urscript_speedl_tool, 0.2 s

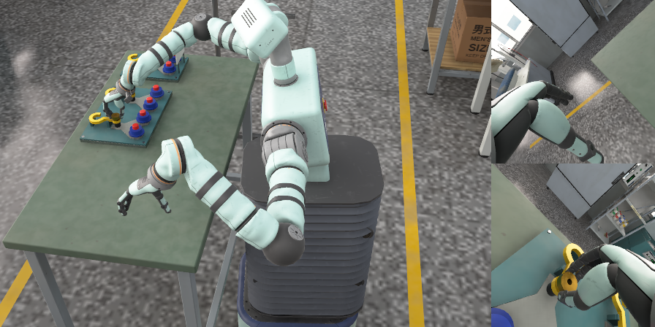R -480 1159 1576, 1 100 -1, -97 1 23, 21, tips 11 22 104, 18 57 105, 3 54 105. L -252 934 902, 0 100 0, 100 0 -5, 81, tips 13 10 103, 18 -89 104, 3 -89 105. Base. Camera 2022, -1 66 75, 100 2 0

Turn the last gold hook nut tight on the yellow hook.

speedl(in_tool([0.002, 0.003, 0.000, 0.00, 0.00, 2.03]), a=5) # right
rq_move(237) # right
set_thumb([-0.006, -0.021, 0.010]) # right
set_index([-0.002, 0.016, 0.005]) # right
set_middle([0.000, 0.000, 0.000]) # right
speedl(in_tool([0.000, 0.000, 0.000, 0.00, 0.00, 0.00]), a=5) # left
rq_move(0) # left
set_thumb([0.000, 0.000, 0.000]) # left
set_index([0.000, 0.000, 0.000]) # left
set_middle([0.000, 0.000, 0.000]) # left
set_base([0.000, 0.000, 0.00])
